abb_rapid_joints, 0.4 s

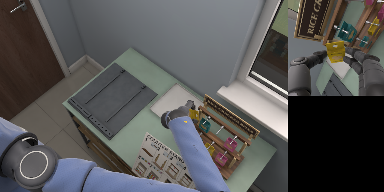R joints 93 76 -117 124 -39 -47 -68, 717 -487 304, 66 -15 -74, -75 -19 -63, 48, tips 0 -36 176, 15 35 178, -15 33 178. Torso joints 901. Base. Camera 18 -694 1620, 43 31 -85, 52 -85 -4
MoveAbsJ [93.1,75.7,-117.3,124.1,-38.5,-46.8,-68.0], vmax, fine, tool0;
g_MoveTo 48.1;
Set_thumb [0.0,-36.4,176.2];
Set_index [15.2,35.3,178.4];
Set_middle [-15.2,33.1,177.8];
Set_torso [901.5];
Set_base [0.0,0.0,0.0];

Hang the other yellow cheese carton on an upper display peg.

MoveAbsJ [93.0,83.5,-119.4,125.9,-29.9,-46.2,-99.4], vmax, fine, tool0;
g_MoveTo 33.1;
Set_thumb [0.0,-27.9,174.3];
Set_index [15.2,26.6,176.9];
Set_middle [-15.2,27.9,176.6];
Set_base [0.0,-0.1,0.0];
